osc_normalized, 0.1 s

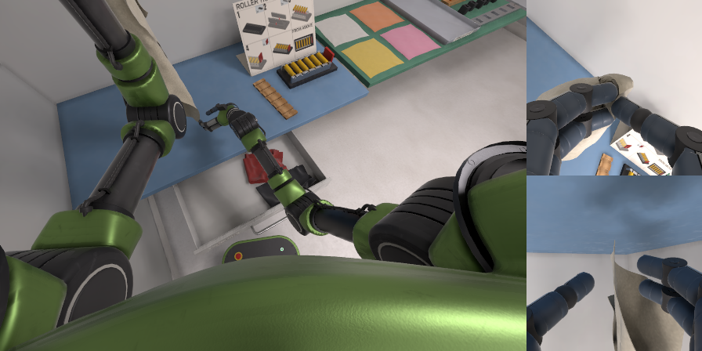R 663 141 907, 38 81 -46, -91 42 0, 36, tips 0 -26 144, 12 27 145, -12 28 146. L 659 209 1441, 80 29 -53, 58 -61 54, 0, tips 0 6 141, 12 -6 144, -12 -6 144. Base. Head -9 66. Camera 94 -8 1544, 40 -6 -91, -15 -99 0

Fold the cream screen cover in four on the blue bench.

[0.000, 0.000, 0.000, 0.000, 0.000, 0.000, 0.29, 0.000, 0.000, 0.000, 0.000, 0.000, 0.000, 0.000, 0.000, 0.000, 0.000, 0.000, 0.000, 0.000, 0.000, 0.000, 1.00, 0.000, 0.000, 0.000, 0.000, 0.000, 0.000, 0.000, 0.000, 0.000, 0.000, 0.000, 0.000, 0.000, 0.000]
